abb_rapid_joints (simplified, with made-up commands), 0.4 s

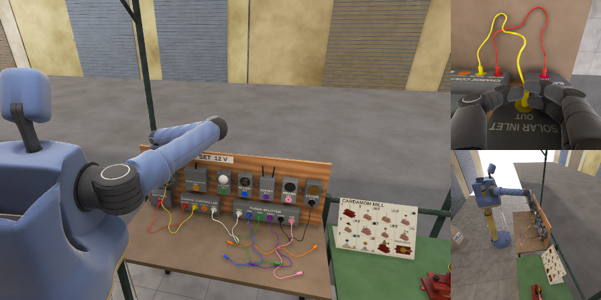R joints 92 27 -110 99 -70 -8 78, 787 -96 204, 12 -2 -99, 12 99 -1, 1, tips 0 -15 160, 15 5 161, -15 13 162. Torso joints 915. Base. Camera -585 -667 1197, 88 12 -46, 13 -99 -1
MoveAbsJ [91.9,26.9,-110.1,98.6,-69.8,-8.3,78.1], v10, fine, tool0;
g_MoveTo 1.3;
Set_thumb [0.0,-14.8,159.7];
Set_index [15.2,4.8,160.7];
Set_middle [-15.2,13.1,161.8];
Set_torso [914.8];
Set_base [0.0,0.0,0.0];

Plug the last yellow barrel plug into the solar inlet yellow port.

MoveAbsJ [92.0,26.9,-110.1,98.6,-69.8,-8.3,78.1], v10, fine, tool0;
g_MoveTo 20.1;
Set_thumb [0.0,-23.1,159.2];
Set_index [15.2,21.2,160.2];
Set_middle [-15.2,21.4,160.1];
Set_base [-0.2,0.0,0.0];
